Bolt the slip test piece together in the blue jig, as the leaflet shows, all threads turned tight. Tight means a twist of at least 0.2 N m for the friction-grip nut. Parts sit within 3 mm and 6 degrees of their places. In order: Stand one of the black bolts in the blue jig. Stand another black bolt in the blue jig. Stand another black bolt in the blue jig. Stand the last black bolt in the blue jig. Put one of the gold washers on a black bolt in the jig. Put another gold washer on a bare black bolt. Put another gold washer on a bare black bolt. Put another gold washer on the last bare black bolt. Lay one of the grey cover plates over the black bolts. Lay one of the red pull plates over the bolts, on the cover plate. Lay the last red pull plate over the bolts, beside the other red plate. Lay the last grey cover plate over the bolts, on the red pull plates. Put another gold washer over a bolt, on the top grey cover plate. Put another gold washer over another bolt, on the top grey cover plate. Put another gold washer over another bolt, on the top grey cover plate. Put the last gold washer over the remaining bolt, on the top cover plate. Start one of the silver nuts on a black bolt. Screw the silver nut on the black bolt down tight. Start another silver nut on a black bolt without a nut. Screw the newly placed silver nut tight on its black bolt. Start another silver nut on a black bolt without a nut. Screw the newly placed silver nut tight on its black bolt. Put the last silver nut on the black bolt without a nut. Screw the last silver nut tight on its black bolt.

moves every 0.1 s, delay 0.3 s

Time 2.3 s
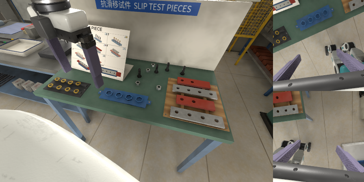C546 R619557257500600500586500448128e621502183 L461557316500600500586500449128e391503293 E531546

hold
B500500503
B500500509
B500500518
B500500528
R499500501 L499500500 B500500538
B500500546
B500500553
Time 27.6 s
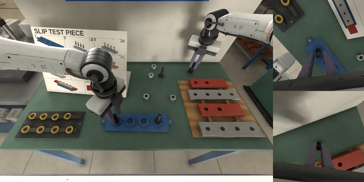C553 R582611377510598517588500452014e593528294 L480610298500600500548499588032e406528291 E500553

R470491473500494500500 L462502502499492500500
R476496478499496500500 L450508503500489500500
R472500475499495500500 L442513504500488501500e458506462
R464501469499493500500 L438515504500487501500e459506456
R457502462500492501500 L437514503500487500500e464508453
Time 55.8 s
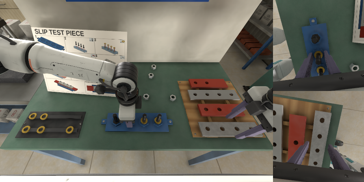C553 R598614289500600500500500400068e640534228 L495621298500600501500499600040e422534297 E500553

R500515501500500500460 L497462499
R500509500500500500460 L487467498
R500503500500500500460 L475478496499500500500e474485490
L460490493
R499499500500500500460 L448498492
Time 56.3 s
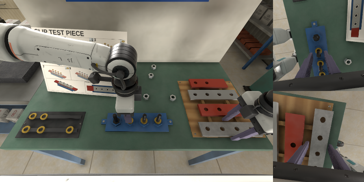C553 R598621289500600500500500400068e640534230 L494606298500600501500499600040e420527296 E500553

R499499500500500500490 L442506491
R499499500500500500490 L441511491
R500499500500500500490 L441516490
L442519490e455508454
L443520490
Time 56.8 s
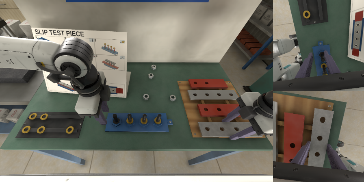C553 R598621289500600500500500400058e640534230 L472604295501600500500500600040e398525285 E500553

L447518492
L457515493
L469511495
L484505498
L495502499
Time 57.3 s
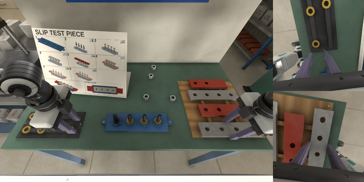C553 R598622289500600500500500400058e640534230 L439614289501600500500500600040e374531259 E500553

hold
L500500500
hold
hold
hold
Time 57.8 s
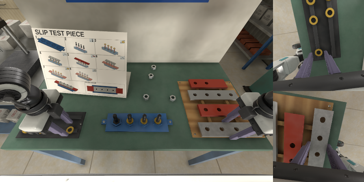C553 R598622289500600500500500400058e640534230 L433617288500600500500500600040e370532250 E500553

R499499501
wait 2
R500498500
hold
L500503500
L499509501
L499514501
L500515499
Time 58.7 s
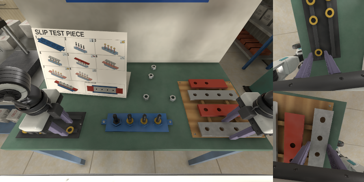C553 R597622289500600500500500400058e640534230 L433616288500600500500500600040e370532250 E500553

L500511500501500500460
hold
hold
hold
hold
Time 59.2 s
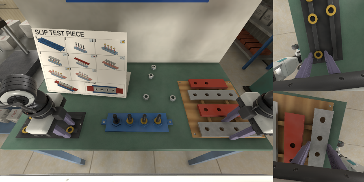C553 R597622289500600500500500400058e640534230 L433622288500600500500500600040e370534252 E500553

hold
R500493500 L500496500
R500484500 L500489500
R496478501 L503486500
R488476501 L509487501
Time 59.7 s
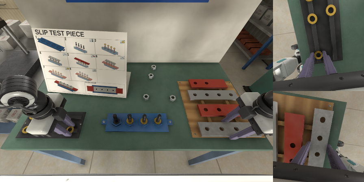C553 R598621289500600500500500400058e640534230 L433622288500600500500500600029e370534252 E500553

R475478502 L521487504
R459480505 L534485508e520491537
R447482506 L545483510e529488547
R441481506 L550482510e533488547
R439482505 L551481510e538488544
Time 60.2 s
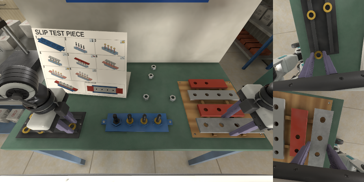C553 R590611290500600500500500400058e639532232 L439615290500600501500499600029e372532255 E500553

R439484506 L552481510e541488540
R446488505 L550484510
R458493504 L546489510
R473497503 L536496507500500499500
L522504504
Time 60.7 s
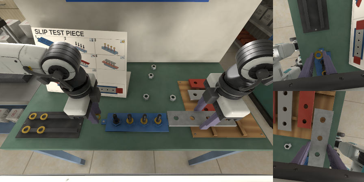C553 R558603293501600500500500400058e628521262 L467605295499600500500500600029e392525280 E500553

R498498501 L510507502
hold
hold
hold
hold
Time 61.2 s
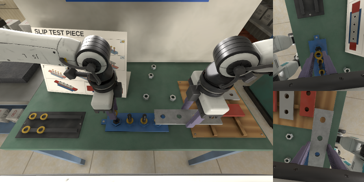C553 R549602293500600500500500400058e619518273 L480605298500600500500500600029e406525290 E500553

hold
R500498500
hold
L500500500
R500498499
hold
L500501500
L500505500
L500510500
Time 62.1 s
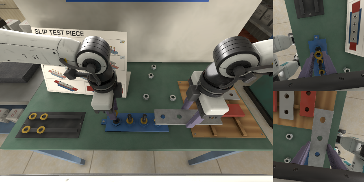C553 R549602293500600500500500400058e619518273 L480605298500600500500500600029e406525290 E500553

L500513500
L500515500
L500520499
L500524500
L500523500
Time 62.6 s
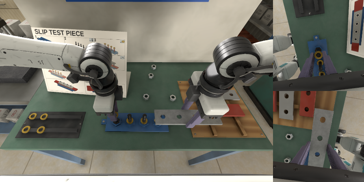C553 R549602293500600500500500400058e620518273 L480609298500600500500500600029e407527291 E500553

L499520500500500500511e502507502
L500512500
L500503500
R500498500
hold
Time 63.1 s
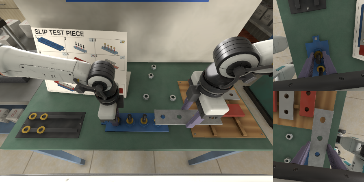C553 R549602293500600500500500400058e620518273 L480621298500600500500500600029e408533291 E500553

hold
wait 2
L500490500
L500479500
L500468500
L499463499
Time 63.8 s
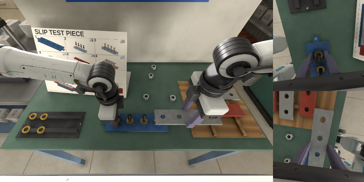C553 R549603294500600500500500400058e620518273 L480621298500600500500500600040e408533292 E500553

L493468500500500500500
R497497500 L486478501
R485497501 L478489501
R470497503 L470499501
R455497505 L458505502
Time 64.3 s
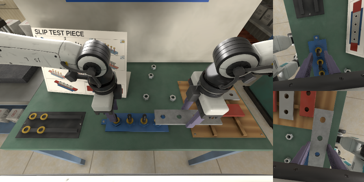C553 R549603294500600500500500400058e619518273 L479605298500600500500500600040e405525290 E500553

R445497506 L447508503e459504466
R440498505 L441509503e456504458
R441498505 L440509503e460507455
R445497505 L440509503e465508454
R452498504 L440510503
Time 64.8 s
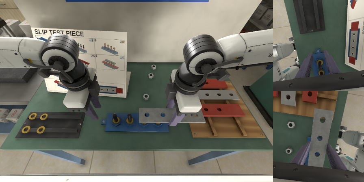C553 R534602295500600500500500400058e603517286 L463604299500600500500500600040e388526277 E500553

R466501504 L440509504
R482505503 L440509503
R494503502 L440509503
L440509503
L441508504
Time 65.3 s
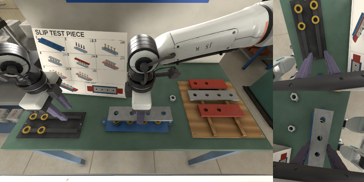C553 R504604298500600499500499400058e577518297 L427610301501600500500500600040e371531252 E500553

L444508504
L455507502
L468505501
L483502501
hold
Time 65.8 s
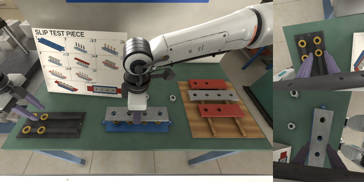C553 R502605298500600500500500400058e575519297 L395615303501600500500500600040e365533235 E500553

hold
hold
hold
R500503499
R500509499
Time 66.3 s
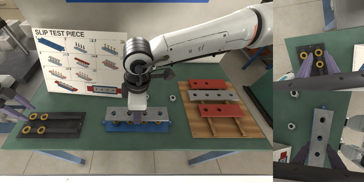C553 R502605298500600500500500400058e575519297 L386616303500600500500500600040e365534232 E500553

R500513499
R500513500
R500516500
R500518500
R500518499
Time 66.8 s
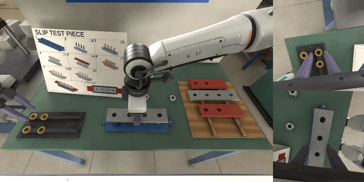C553 R502609298500600500500500400058e575521298 L386616303500600500500500600040e365534233 E500553

R500518500501500500510
R500511500
hold
hold
hold
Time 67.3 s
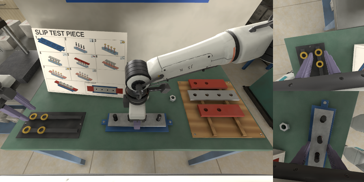C553 R502619298500600500500500400058e573527299 L386616303500600500500500600040e365534233 E500553

hold
hold
hold
R500491500
R501481500
R507479501
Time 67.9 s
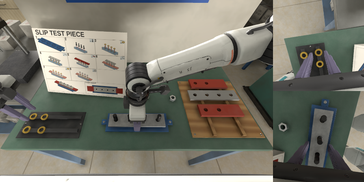C553 R503621298500600501500501400068e573527299 L386616303500600500500500600040e365534233 E500553

R515481502e515486495
R529478503e530482490
R542475505
R551479506
R555486507
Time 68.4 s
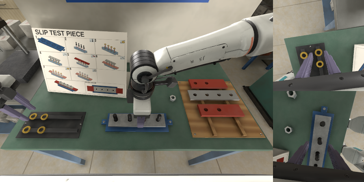C553 R507611299500600501500501400068e578522298 L386616303500600500500500600040e365534233 E500553

R557496507499500499500
R558503507
R559507508e543506467
R559509508e539507465
R558510508e535510464
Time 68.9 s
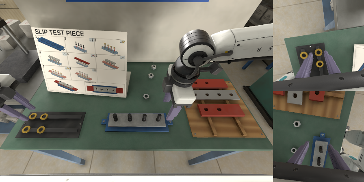C553 R536603302499600500500500400068e604517286 L386616303500600500500500600040e365534233 E500553

R558510507e531511463
R559510507e527511463
R558509508e523511464
R557509508e517511469
R554509507e513509473
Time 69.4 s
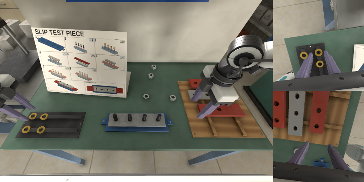C553 R565608306499600500500500400068e626522266 L386616303500600500500500600040e365534233 E500553

R544507505
R531505504
R515502503
hold
R500500500
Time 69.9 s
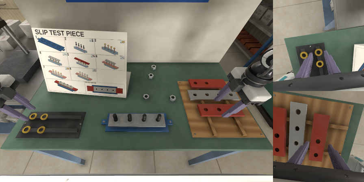C553 R595613310499600500500500400068e635528249 L386616303500600500500500600040e365534233 E500553

hold
R500501500
R500508500
R499515500
R500518500
R500516501500500500460
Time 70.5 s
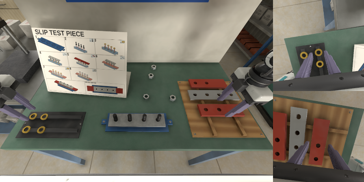C553 R598614311500600500500500400068e636529248 L386616303500600500500500600040e365534233 E500553

R500509500500500500460
R500503500500500500460
hold
R500500500500500500490
R500500500500500500490
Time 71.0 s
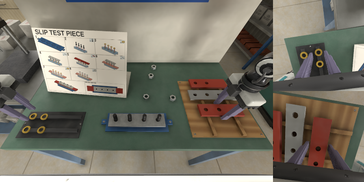C553 R598621311500600500500500400067e635530250 L386616303500600500500500600040e365534233 E500553

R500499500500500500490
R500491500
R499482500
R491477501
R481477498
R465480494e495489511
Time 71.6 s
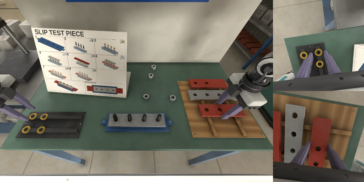C553 R598620310500600499500499400058e635530249 L386616303500600500500500600040e365534232 E500553

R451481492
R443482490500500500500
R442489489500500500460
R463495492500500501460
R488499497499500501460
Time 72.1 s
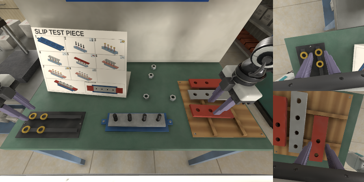C553 R580608308500600500500500400048e633525254 L386616303500600500500500600040e365534233 E500553

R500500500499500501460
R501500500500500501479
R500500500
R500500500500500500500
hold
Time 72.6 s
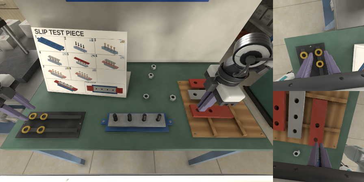C553 R568606305500600500500500400005e628523263 L386616303500600500500500600040e365534233 E500553

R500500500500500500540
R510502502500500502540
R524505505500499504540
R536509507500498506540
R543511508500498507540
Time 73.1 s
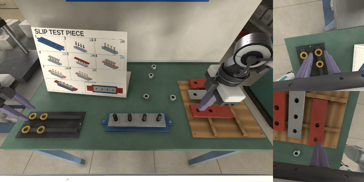C553 R568606305500600500500500400000e628523263 L386616303500600500500500600040e365534233 E500553

R536512506500499505529
R521514504500499503500
R509511502
hold
hold
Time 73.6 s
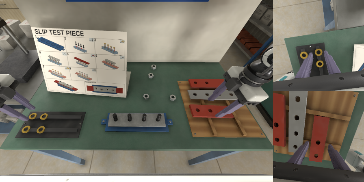C553 R585611309490599500502500400068e635528249 L386615303500600500500500600040e365534233 E500553

hold
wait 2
R499508500500501500500
R499516500
R500518500
R501516500
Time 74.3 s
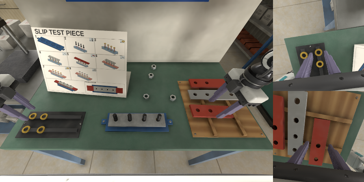C553 R587613309489599500503500400068e636529248 L386616303500600500500500600040e365534233 E500553

R501509500
R500503500
hold
R500500500500500500460
R500500500500500500460
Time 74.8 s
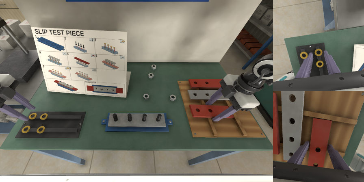C553 R587621309489599500502500400068e635531250 L386616303500600500500500600040e365534233 E500553

R500500500500500500460
R500500500500500500460
R500500500500500500490
R500500500500500500490
R500500500500500500490
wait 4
R500490500
R498481500
R490476500e498491502
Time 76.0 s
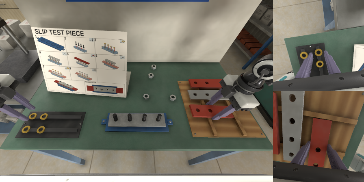C553 R587621309489599500502500400058e635531250 L386616303500600500500500600040e365534233 E500553

R481476497500500499500
R464477494500500498500
R449478491500501498500
R440478489500501497500
R438478489500500497500e473482542
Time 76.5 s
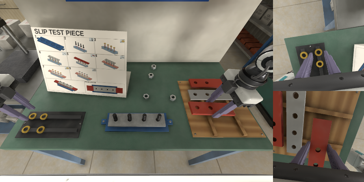C553 R583614308490599500502500400058e635528251 L386615303500600500500500600040e365534232 E500553

R437482489500500497500e464481546
R437487489500500498500e456482546
R439491489500500498500
R445494490500501498500
R461500493
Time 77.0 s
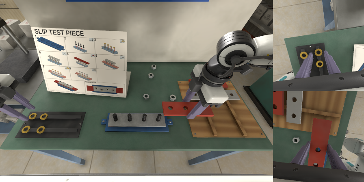C553 R549603302497600499501499400058e621520271 L386615303500600500500500600040e365534232 E500553

R478504496
R492503499
R498499501501500500500
hold
R500497500500500500500
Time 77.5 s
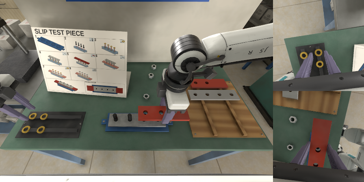C553 R528604298500600499500499400058e600517288 L386616303500600500500500600040e365534232 E500553

R500498499
R500502499
R500506499
R500509500
R500510500
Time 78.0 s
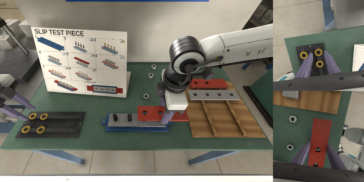C553 R528605298500600500500500400058e600517288 L386616303500600500500500600040e365534232 E500553

R500513500
R500515500
R500515500e495508503
R500516499500500500510e498505502
R500509500
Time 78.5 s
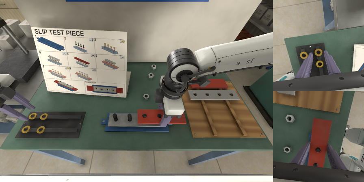C553 R528612298500600500500500400058e599521290 L386616303500600500500500600040e365534232 E500553

R500501500
hold
hold
hold
hold
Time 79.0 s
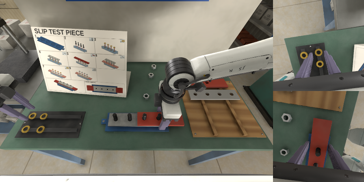C553 R528617298500600500500500400067e598523291 L386615303500600500500500600040e365534232 E500553

hold
R500490499
R501480500500500500495
R503473502500503500500
R506471504500508500500
R513475509500517500500
R520482515500526500500
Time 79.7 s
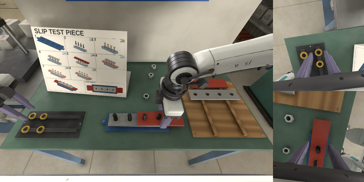C553 R528612298500600500499500400068e599521290 L386615303500600500500500600040e365534233 E500553

R529492522499537500500e519495486
R536500527499546500500
R540506529500551499500
R541507530500552499500
R541507531500553499500e515504488
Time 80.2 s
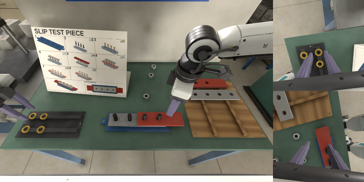C553 R539602306499600500453499412063e607516284 L386615303500600500500500600040e365534233 E500553

R541507531500553499500e512504490
R541508531501553499500e509503492
R541508530501553499500e507504494
R541507531501553500500e504504497
R541507531500553500500
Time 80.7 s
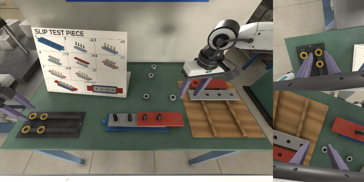C553 R561606323500600499400500492063e616519277 L386616303500600500500500600040e365534233 E500553

R541507531500553499500
R540507530500552499500
R537507528501549499500
R534506525501544499500
R526504520501533499500
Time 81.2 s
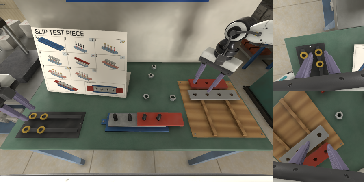C553 R583611340499600499440501580063e618522276 L386616303500600500500500600040e365534233 E500553

R517503513501522499500
R508501507501511499500
hold
R500500500500500500500
hold
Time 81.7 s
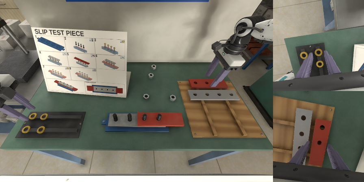C553 R597613350500600500500500600063e614526280 L386616303500600500500500600040e365534233 E500553

hold
R500508500
R500515501
R500518500
R499516500500500500460
R500510500500500500460
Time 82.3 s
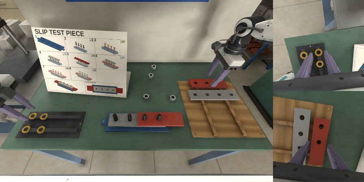C553 R598614351500600500500500600063e614527280 L386616303500600500500500600040e365534233 E500553

R500503501500500500460
hold
hold
hold
hold
